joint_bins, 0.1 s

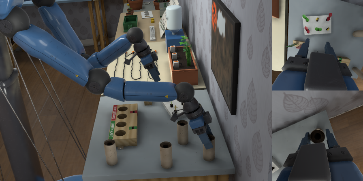R joints 8 44 44 -2 -64 5, 755 -316 85, 39 -8 -92, -21 -98 0, 55. L joints -18 19 106 -7 -104 15, 577 79 188, 38 0 -93, 0 -100 0, 55. Torso joints 711. Base. Camera 561 -1430 880, -5 89 -45, 100 1 -9

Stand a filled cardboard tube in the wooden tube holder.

128 129 126 128 129 128 114 128 128 128 128 128 128 149 128 128 128 128
